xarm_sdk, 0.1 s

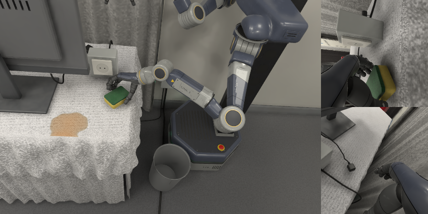R 590 -46 1086, 0 0 -100, 100 0 0, 96, tips 15 -12 123, 21 106 124, 4 106 125, -13 107 122, -28 104 102. L 569 295 860, 47 35 -81, -69 71 -9, 74, tips 15 -3 125, 21 -92 126, 4 -92 125, -12 -92 122, -27 -83 109. Camera 479 971 1617, -8 -63 -77, -100 2 10
right.set_servo_cartesian([590.3, -45.6, 1085.5, -179.9, 0.1, 90.0])
right.set_gripper_position(850)
right.move_thumb(14.9, -12.0, 123.1)
right.move_index(21.1, 105.6, 124.2)
right.move_middle(3.9, 106.3, 125.3)
right.move_ring(-12.6, 106.7, 121.6)
right.move_little(-28.2, 104.4, 102.2)
left.set_servo_cartesian([569.1, 295.5, 859.9, -173.7, 35.1, -132.2])
left.set_gripper_position(655)
left.move_thumb(15.5, -3.0, 125.0)
left.move_index(20.9, -92.0, 125.7)
left.move_middle(4.1, -92.0, 125.2)
left.move_ring(-12.4, -92.0, 121.6)
left.move_little(-27.3, -82.6, 108.9)

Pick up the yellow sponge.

right.set_servo_cartesian([590.2, -45.9, 1085.5, -179.9, 0.1, 90.0])
left.set_servo_cartesian([569.2, 295.2, 855.1, -173.7, 35.1, -132.2])
left.set_gripper_position(503)
left.move_thumb(15.4, -12.0, 124.0)
left.move_index(20.9, -81.0, 125.7)
left.move_middle(4.1, -80.0, 125.2)
left.move_ring(-12.4, -80.0, 121.6)
left.move_little(-27.3, -79.6, 109.4)
